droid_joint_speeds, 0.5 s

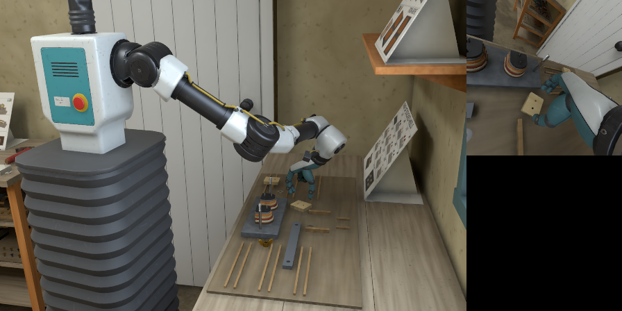R joints 8 53 71 89 -82 -87, 364 -496 864, 0 0 -100, 38 92 0, 59, tips 15 10 124, 23 84 126, 6 84 125, -10 40 66, -21 39 60. Torso joints 440. Base. Camera -1020 -837 1486, 87 37 -32, 37 -93 -4

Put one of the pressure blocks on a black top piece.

[0.07, -0.10, -0.16, -0.10, -0.01, -0.11, 0.38, 0.000, 0.000, 0.000, 0.000, 0.000, 0.000, 0.000, 0.000, 0.000, 0.000, 0.000, 0.000, 0.000, 0.000, 0.000, 0.000, 0.000, 0.000, 0.000]
